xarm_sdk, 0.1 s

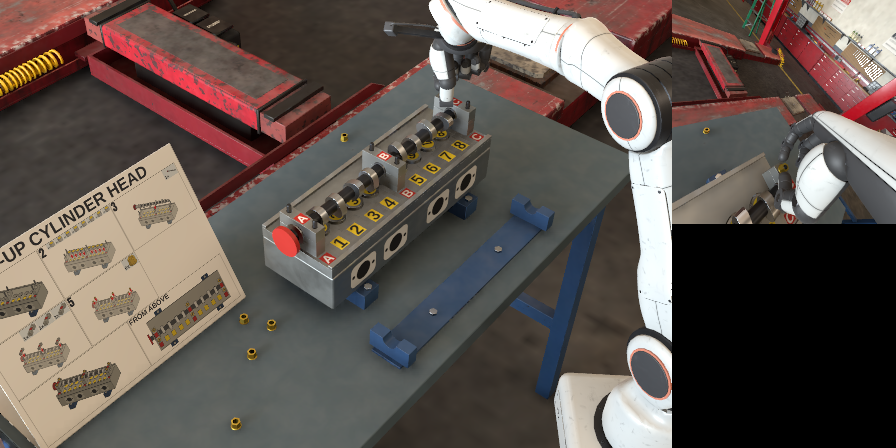R 373 -616 186, 0 0 -100, -12 -99 0, 6, tips 18 46 155, 32 83 158, 9 63 99, -14 58 88, -31 58 80. Base. Camera 478 805 1178, 5 -73 -68, -100 -7 0
arm.set_servo_cartesian([372.7, -615.6, 186.1, -179.9, 0.2, -6.9])
arm.set_gripper_position(34)
arm.move_thumb(17.8, 46.2, 155.2)
arm.move_index(32.1, 83.3, 157.9)
arm.move_middle(9.1, 62.7, 98.8)
arm.move_ring(-13.7, 58.2, 88.4)
arm.move_little(-30.6, 57.7, 79.8)
base.move(0.0, 0.0, 0.0)

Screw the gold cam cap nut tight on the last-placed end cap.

arm.set_servo_cartesian([372.6, -615.6, 186.3, -179.9, 0.2, -6.9])
arm.set_gripper_position(0)
arm.move_thumb(10.2, 52.4, 154.7)
arm.move_index(38.6, 77.2, 156.9)
arm.move_middle(9.1, 62.7, 98.1)
arm.move_ring(-13.8, 57.7, 88.2)
arm.move_little(-30.0, 57.7, 79.4)
